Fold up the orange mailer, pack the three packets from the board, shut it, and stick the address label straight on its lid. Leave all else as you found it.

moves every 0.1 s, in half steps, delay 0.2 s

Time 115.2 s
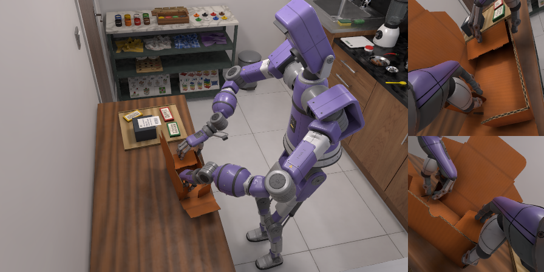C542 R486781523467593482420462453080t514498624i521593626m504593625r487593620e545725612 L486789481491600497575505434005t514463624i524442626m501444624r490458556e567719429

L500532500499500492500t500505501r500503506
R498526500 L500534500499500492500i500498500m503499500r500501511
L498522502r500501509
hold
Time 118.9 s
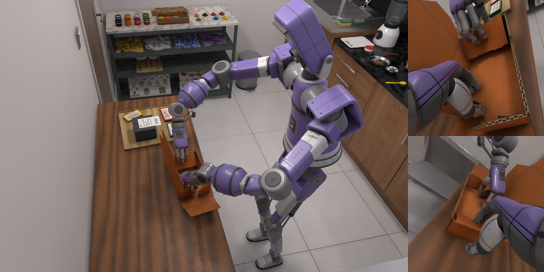C542 R478782527500600500519500402052t515518624i522580626m504591625r487590622e525707590 L486793482496600496575500433032t515477624i523431625m506431625r490459564e565721432

R491516496502486500500
R494516497502492500500t500504500i500494500m500496500r500499500
R496516497502496500500r500499500
R498514500m500496500
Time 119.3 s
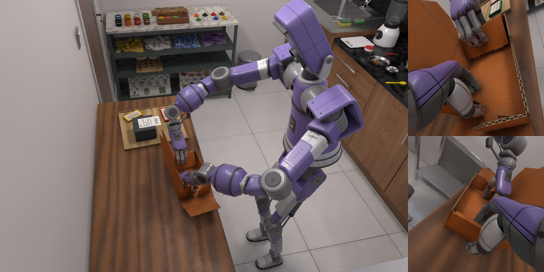C542 R476785527500600499530499405050t515518624i521582626m504585625r487588621e524710581 L486793482496600496575500433032t515478624i523431625m506431625r490459564e565721432

R498512500t500504499i500494499m500497499r500499500
R498510500i500494499m500497500r500499500
R498510500t500503499i500494499m500497500
R498510500t500502500r500499500
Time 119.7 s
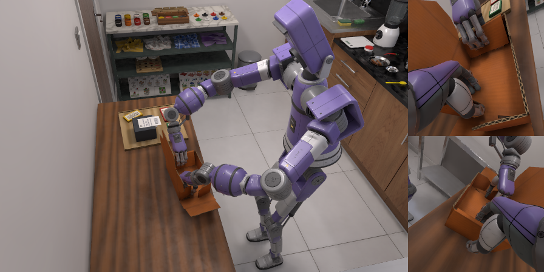C542 R476787526500600500533499406042t516522624i521578626m504580625r487587621e524711578 L486793482496600496575500433032t515478624i523431625m506431625r490459564e565721432

R498510500t500502500i500495500m500498500r500499500
R498508500t500503500i500495500m500498500r500499500
R498508500t500505500i500494500m500497500r500498500
R498506502t500506499i500493499m500497500
